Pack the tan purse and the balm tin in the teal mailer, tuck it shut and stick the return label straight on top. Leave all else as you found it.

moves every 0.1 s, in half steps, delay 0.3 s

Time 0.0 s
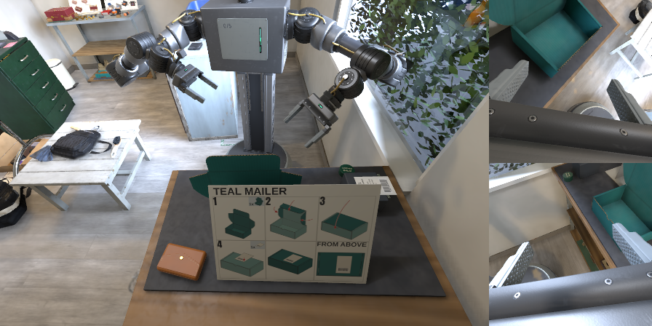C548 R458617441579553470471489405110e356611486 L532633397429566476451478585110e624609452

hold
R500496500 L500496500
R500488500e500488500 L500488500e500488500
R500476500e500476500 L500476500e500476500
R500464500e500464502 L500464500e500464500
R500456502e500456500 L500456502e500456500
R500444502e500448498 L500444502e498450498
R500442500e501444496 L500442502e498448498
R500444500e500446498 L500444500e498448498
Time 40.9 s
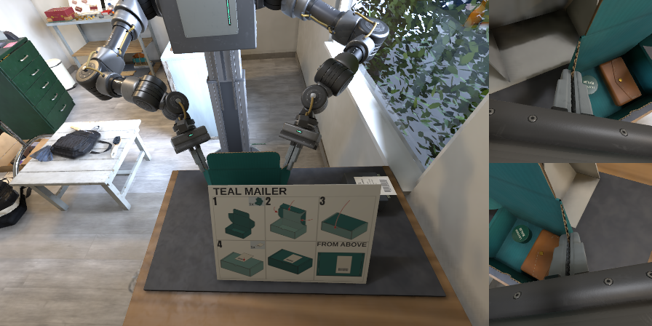C548 R458639365534570437415495448002e372590425 L522639363463570439417505556002e592581449

R513516520499540496500 L487514518499462506500
R513518520499540494500 L487516518499462506500
R513520520499538494500 L487518518499462508500
R512526526497532493500 L488526524497466508506
R511536534493526493500 L489534531493474507500e485528504
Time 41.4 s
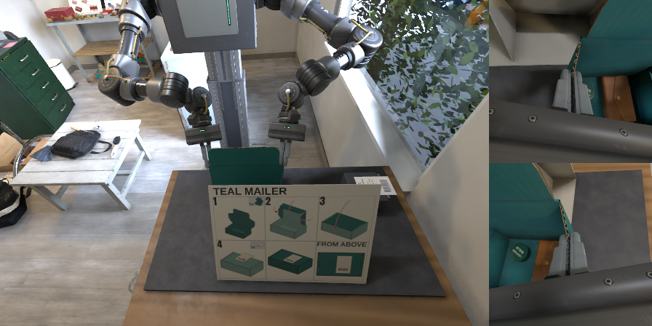C548 R461640369512566426402497481002e386598426 L519640368485567427403503523002e588587448

R508542536491516494500 L493542533491484507500e503510509
R505544531491508494500 L495544530491494507500e510490504
R504546527492502497506 L496546526491500505500
R502548525492500497500 L497548522491502503500
R500550522492498497500 L499552520491502503500
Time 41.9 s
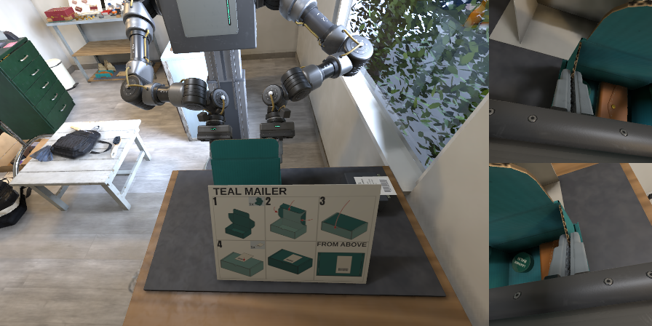C548 R464645376496560420400502507003e397606431 L516645375501561421400498497003e584593447

R501554518490496498500 L499554518489504502500
R500552514490496498500 L499554516490504500500e463532488
R499536508 L501536508
hold
hold
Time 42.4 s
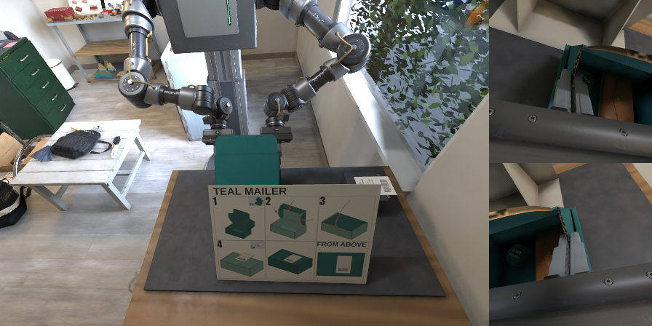C548 R464655382496552414400505507003e398602428 L516654381499552415400494497003e581590443

hold
L500502498500500500500
hold
hold
L498500498
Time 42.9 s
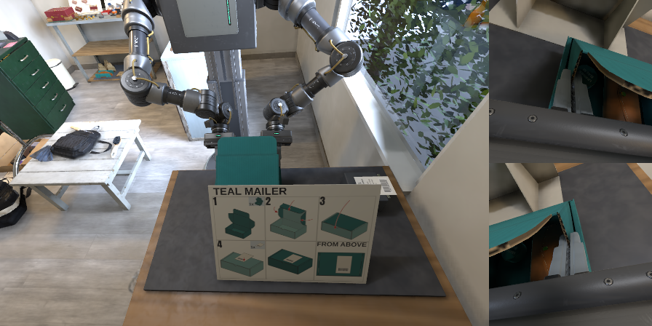C548 R464659383498549413400505506002e400599427 L516658382498550413400494498002e578594443

L498500498500500500522
hold
hold
hold
hold
hold
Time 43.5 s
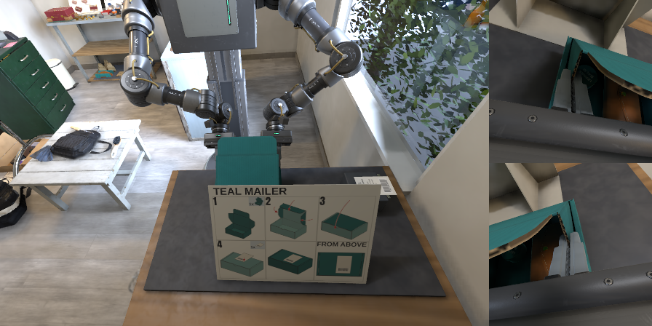C548 R464659383498549413400505506002e400599427 L517658382498549413400494498008e578594443

L502500502
L506488525502502500500e517508519
L512472551504506501500e536512538
L524466542508512501500e565484551
L534468514510516502500
L544472491512516502500
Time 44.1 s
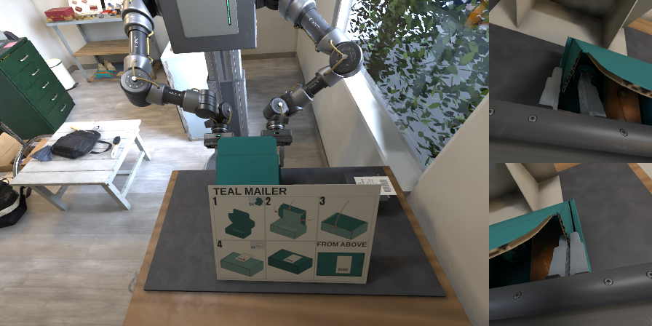C548 R464659383498549413400505506002e400599427 L517657384498550413400494499024e579594444

L543476485514520504516
L537474470517524505500
L530470452523530506500
L511474431526532504500
L485484419528534504500e472436449
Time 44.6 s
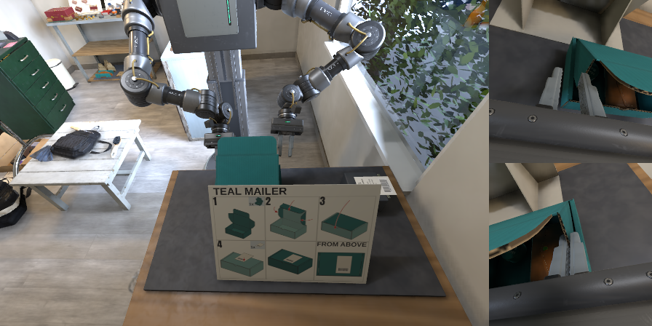C548 R464659383498549413400505506002e399599427 L524650388489555418401493509024e595582453

L455496414528534504500
L434504419528534504500
L420516430525534506500
L414522442525534506500
L414532456525534506500
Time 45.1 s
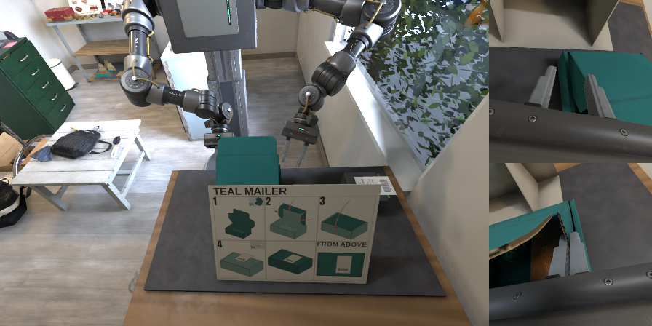C548 R464659383497549413400505506002e399599427 L524645371464569437408483534040e594565447

L414536466523534506500
L419540477523532506500
L426538484520528503500
L450534496514518502500
L473532506506510501500
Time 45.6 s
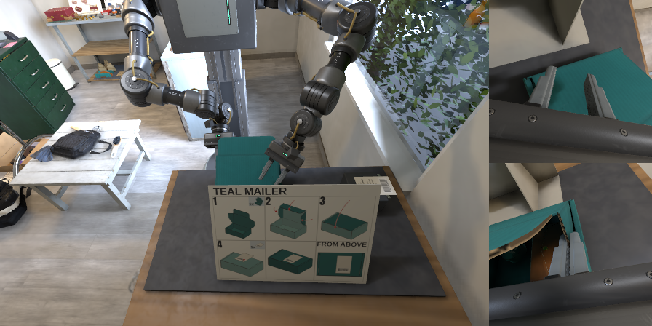C548 R464659383498549413400505506002e400599427 L506650359448577463420471552040e571566428

L495532515
L499528516
L502518511500500500500
hold
hold
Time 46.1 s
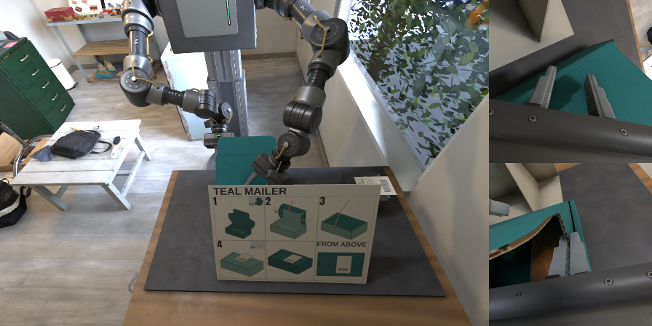C548 R464659383498549413400505506002e399599427 L493660358441579483431462561040e555572422

hold
hold
R499502496500500500522
L501512506
hold
R502496502502500498500
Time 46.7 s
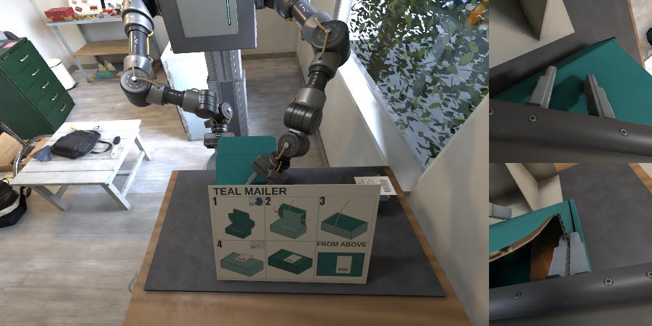C548 R464659384498549413400505506002e399599427 L493661358440578482431461561040e556573422

R503484531
R505474558505500495500
R502476553511498483500
R495484530517496472500
R492490511520494467500
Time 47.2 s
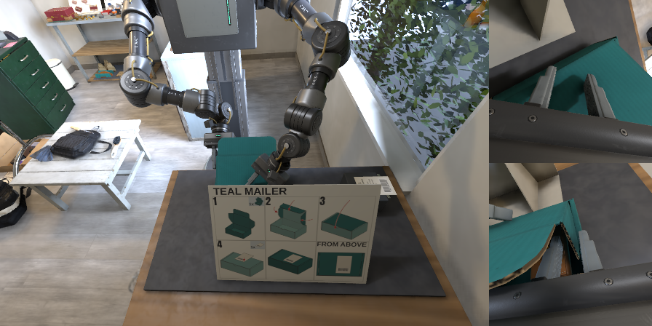C548 R464658385498550413400506506024e398601428 L493661358440578482431461561040e556574422

R493494507522494465500
R495494505522494465500
R495494507522492465500
R495492507522492465500
R493494507522492463500
